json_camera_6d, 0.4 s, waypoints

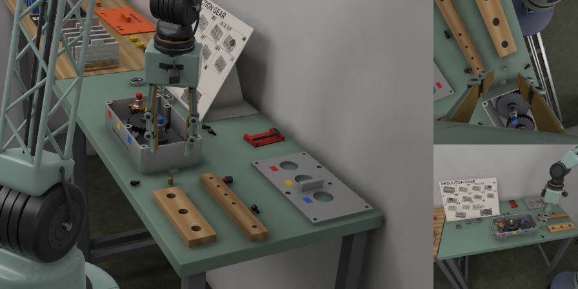R -107 -3 1637, -6 88 48, -99 -9 4, 65. Base. Camera 869, 5 -89 -46
{"arm": {"position": [-0.107, -0.003, 1.637], "rotation": [-0.081, 0.474, -0.877, -0.995, -0.094, 0.042], "gripper": 0.065}, "base": [0.000, 0.000, 0.000]}

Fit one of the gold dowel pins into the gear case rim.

{"arm": {"position": [-0.108, 0.038, 1.653], "rotation": [-0.080, 0.459, -0.885, -0.996, -0.082, 0.047], "gripper": 0.065}, "base": [0.000, 0.000, 0.000]}
